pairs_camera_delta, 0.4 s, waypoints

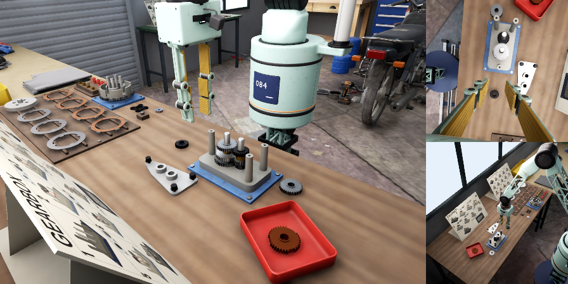R -41 -84 712, 5 87 49, -69 39 -61, 47. Base. Camera 1245, -3 -86 -50

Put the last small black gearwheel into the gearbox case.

position x=-47 y=+32 z=+74 rotation rx=+0.8 ry=-0.3 rz=+0.6 | base forward=+0 left=+0 turn_left=+0.0
